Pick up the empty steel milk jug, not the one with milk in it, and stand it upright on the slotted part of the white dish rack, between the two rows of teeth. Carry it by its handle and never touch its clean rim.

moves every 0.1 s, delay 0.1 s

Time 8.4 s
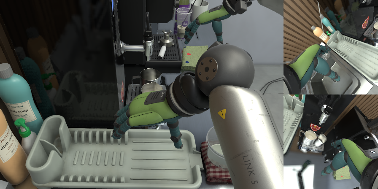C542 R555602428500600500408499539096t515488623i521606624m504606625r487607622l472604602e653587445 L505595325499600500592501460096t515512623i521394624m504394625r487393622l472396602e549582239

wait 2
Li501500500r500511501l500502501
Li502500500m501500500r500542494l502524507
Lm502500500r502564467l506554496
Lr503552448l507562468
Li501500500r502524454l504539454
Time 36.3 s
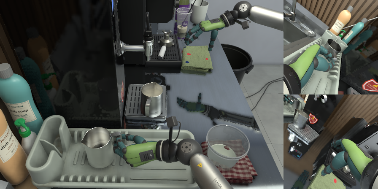C542 R566634481466594497407466490096t515488623i521606624m504606625r487607622l472604602e678604448 L484652366443534575580501560002t514463624i524448625m507444626r490457556l478458551e574639272

Lt501505500i500493500m500495500r500501501l500501501
Li500493500r500501502l500500503
Lt501502500i500495500r500502506l500501504
Lr500501504l501502506
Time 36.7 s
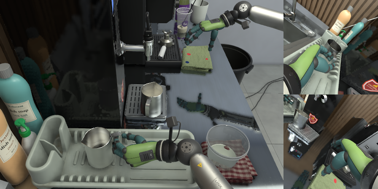C542 R566634481466594497407466490096t515488623i521606624m504606625r487607622l472604602e678604448 L484652366443534575580501560012t514467624i524441625m507439626r490458557l478458553e574639272

Lr500503504
L501500500500498499500r500502504l500501502
L502500501500496499500m500501499l500500502
L503500502501494500500
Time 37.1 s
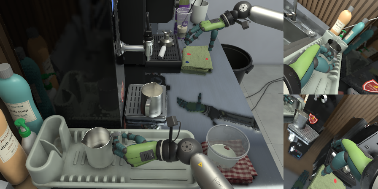C542 R566634481466594497407466490096t515488623i521606624m504606625r487607622l472604602e678604448 L484652366442534574579500562013t515467624i524440625m507439626r490461563l478461557e575639272

L503500501500494500500r500499501
L505497495500496500500r500499501
L506494489r500499501
L507492485r500499501l501501501
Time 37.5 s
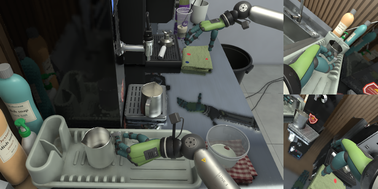C542 R565634481466594497407466490096t515488623i521606624m504606625r487607622l472604602e678604448 L486651365437534570574500567012t515467624i524440625m507439625r490460565l478460559e577641275

L508491485r500500501
L512486484e502495479
L515481481t500504500i500496500m500496500
L519475478t500509500i500491500m500491500
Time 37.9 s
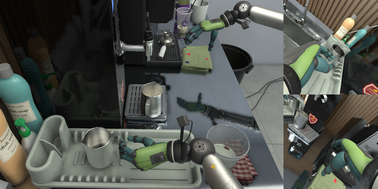C542 R566634481466594497407466490096t515488623i521606624m504606625r487607622l472604602e678604448 L490645358437534570574500567012t515467624i524440625m507439625r490460566l479461560e579640268

L521473477t500514500i500486500m500486500
L517478481t500517500i500483500m500483500e503492477
L512485487t500518500i500482500m500482500
L506492493t500519500i500482500m500482500
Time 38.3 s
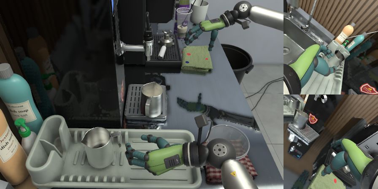C542 R566634481466594497407465490096t515488623i521606624m504606625r487607622l472604602e678604448 L498636350437534570574500567039t515480624i524426625m507426625r490460566l479461560e581637257

Lt500519500i500483500m500482500
Lt501516500i499485500m500482500
Lt501515499i500486499m500485500
hold
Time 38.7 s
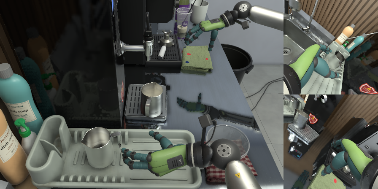C542 R566634481466594497407466490096t515488623i521606624m504606625r487607622l472604602e678604448 L499634348437534570574500567084t515503624i524404625m507403625r490460566l479461560e581636254

L500500500i500495499
hold
hold
hold
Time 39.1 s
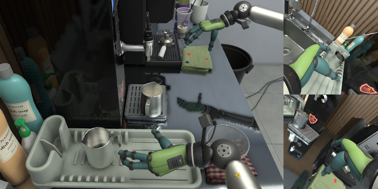C542 R566634481466594497407466490096t515488623i521606624m504606625r487607622l472604602e678604448 L499634348437534570574500567096t516512623i524394624m507394625r490460566l479461560e581636254

hold
hold
hold
hold
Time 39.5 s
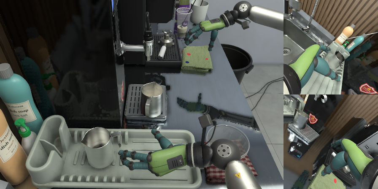C542 R566634481466594497407466490096t515488623i521606624m504606625r487607622l472604602e678604448 L499634348437534570574500567096t516512623i524394624m507394625r490460566l479461560e581636254

hold
hold
hold
hold
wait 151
done
